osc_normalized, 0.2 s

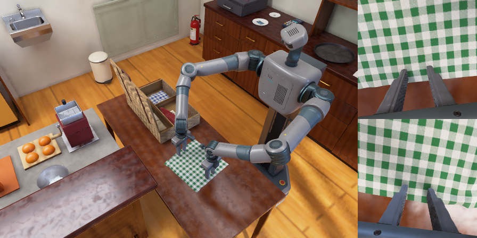R 681 -194 18, 0 0 -100, 99 17 0, 40. L 642 50 19, 0 0 -100, -99 -16 0, 40. Base. Camera 1287 671 1403, -39 -58 -71, -82 57 -1

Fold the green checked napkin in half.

[0.001, 0.000, -0.020, 0.000, 0.000, 0.000, 0.38, 0.001, 0.006, -0.015, 0.000, 0.000, 0.000, 0.38, 0.000, 0.000, 0.000]
